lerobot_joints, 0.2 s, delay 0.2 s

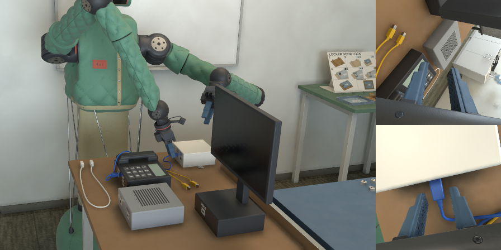R joints 125 -14 -143 110 -37 9 -29, 563 231 42, -4 32 -95, 99 10 -1, 32. L joints 34 62 -25 125 -113 61 97, 741 319 254, 65 -45 -61, 45 -41 79, 29. Torso joints 639. Base. Camera 2467 -237 828, -91 26 -32, 25 97 5
{"right_j1.pos": 124.6, "right_j2.pos": -14.4, "right_j3.pos": -143.0, "right_j4.pos": 110.2, "right_j5.pos": -36.7, "right_j6.pos": 9.5, "right_j7.pos": -28.5, "right_grip.pos": 29, "left_j1.pos": 33.8, "left_j2.pos": 62.4, "left_j3.pos": -24.9, "left_j4.pos": 124.6, "left_j5.pos": -113.5, "left_j6.pos": 60.7, "left_j7.pos": 97.0, "left_grip.pos": 26, "t1.pos": 638.5, "forward.pos": 0.0, "left.pos": 0.0, "turn_left.pos": 0.0}

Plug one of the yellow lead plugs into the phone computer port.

{"right_j1.pos": 127.9, "right_j2.pos": -10.5, "right_j3.pos": -140.9, "right_j4.pos": 112.7, "right_j5.pos": -36.7, "right_j6.pos": 12.5, "right_j7.pos": -29.1, "right_grip.pos": 29, "left_j1.pos": 33.9, "left_j2.pos": 62.4, "left_j3.pos": -24.9, "left_j4.pos": 124.6, "left_j5.pos": -113.5, "left_j6.pos": 60.7, "left_j7.pos": 97.0, "left_grip.pos": 26, "t1.pos": 638.5, "forward.pos": 0.0, "left.pos": 0.1, "turn_left.pos": 0.0}
